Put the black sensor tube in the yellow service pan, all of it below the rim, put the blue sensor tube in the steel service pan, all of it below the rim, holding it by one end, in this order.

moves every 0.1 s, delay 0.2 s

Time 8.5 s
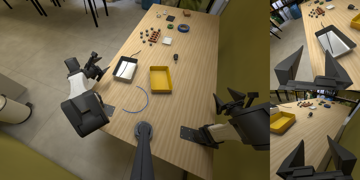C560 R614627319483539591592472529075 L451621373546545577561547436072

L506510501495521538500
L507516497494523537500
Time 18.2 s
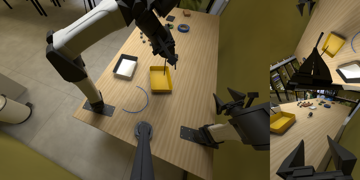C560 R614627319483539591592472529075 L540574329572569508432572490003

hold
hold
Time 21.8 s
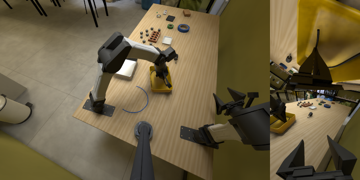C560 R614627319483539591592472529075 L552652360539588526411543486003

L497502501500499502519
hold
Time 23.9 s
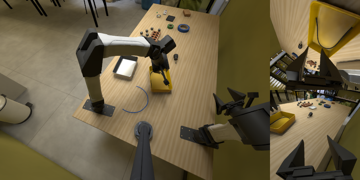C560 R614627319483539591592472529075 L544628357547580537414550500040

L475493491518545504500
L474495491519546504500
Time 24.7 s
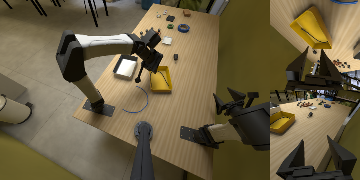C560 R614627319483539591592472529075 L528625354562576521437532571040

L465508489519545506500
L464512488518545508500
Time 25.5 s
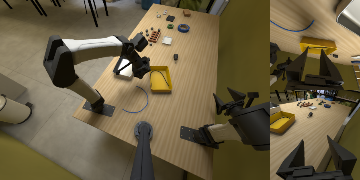C560 R614627319483539591592472529075 L509632351559581497504501600040

L500538492501529504500
L503524495501520501500
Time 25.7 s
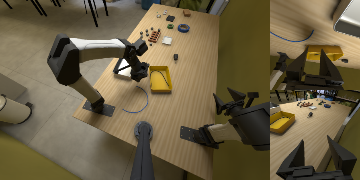C560 R614627319483539591592472529075 L507640349552584488522500597040

hold
hold
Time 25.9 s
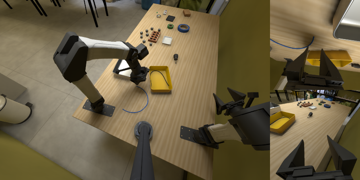C560 R614627319483539591592472529075 L506646348547586481535501594040

hold
L507508495
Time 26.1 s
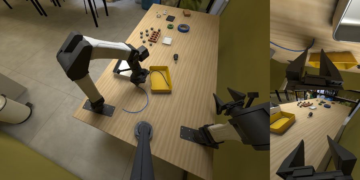C560 R614627319483539591592472529075 L507648347546586479540501591040

L511516491500503499500
L514523488
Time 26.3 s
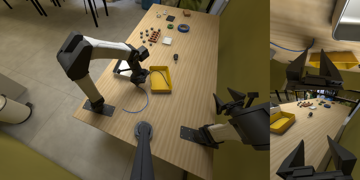C560 R614627319483539591592472529075 L507648347546586478542501591040

L515524491
L514521495
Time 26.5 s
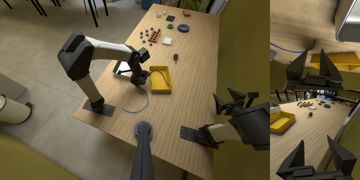C560 R614627319483539591592472529075 L508650345545586477544502590040

L513517499501499497500
L510512502501499497503
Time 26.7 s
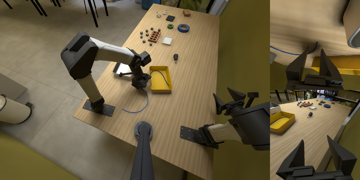C560 R614627319483539591592472529075 L509654342544586475545503589040

L510511502501500497460
hold
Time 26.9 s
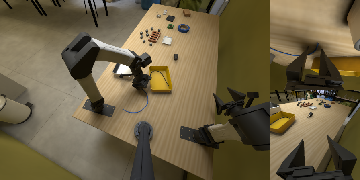C560 R614627319483539591592472529075 L509656342544587475544503590039

L512506505
hold
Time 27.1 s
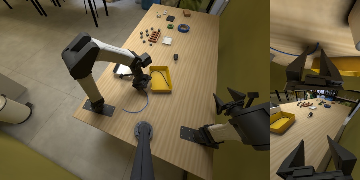C560 R614627319483539591592472529075 L509656342544587477543503590030

hold
hold
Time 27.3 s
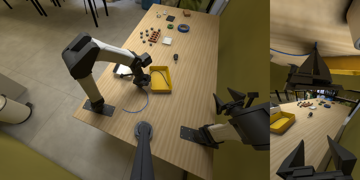C560 R614627319483539591592472529075 L510656342544586476543502590003

hold
L507507501
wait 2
L506494500498499496500
L504479499494495496500
L502461498490491495500
L500443497485486494500
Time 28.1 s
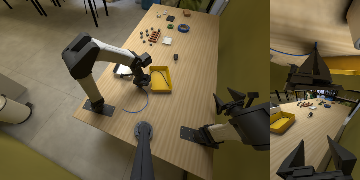C560 R614627319483539591592472529075 L510656343545586477543502590002

L496433495483482495500
L490430493480479496500
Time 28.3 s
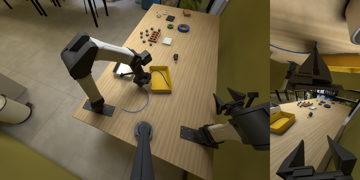C560 R614627319483539591592472529075 L512650344550584477539502592002

L485429493480477497500
L481429493480475498500
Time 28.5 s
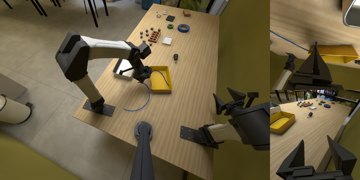C560 R614627319483539591592472529075 L513639346556580477532505595002

L479429494480474498500
L479429495481473497500
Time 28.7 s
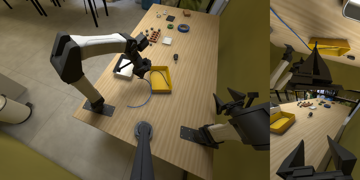C560 R614627319483539591592472529075 L511629347561576479522510597002

L479429495481472496500
L479429496481471495500
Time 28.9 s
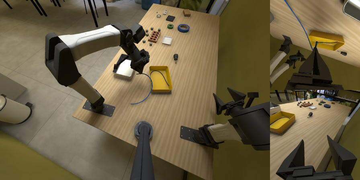C560 R614627319483539591592472529075 L509617349566573482510515598002

L479428498482469494500
L480429501482467493500
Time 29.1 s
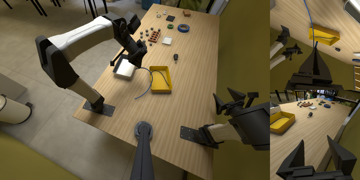C560 R614627319483539591592472529075 L507606350571570487498520598002

L481437507481465494500
L482447515479463494500
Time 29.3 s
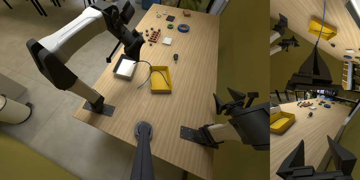C560 R614627319483539591592472529075 L504595352575566495485525596002

L482461524477463496500
L483473533476463498500
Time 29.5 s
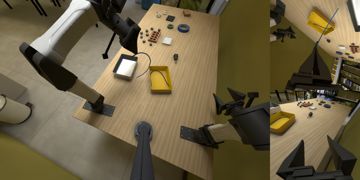C560 R614627319483539591592472529075 L501585354578562504471531590002

L483482541476463498500
L483488546477463498500
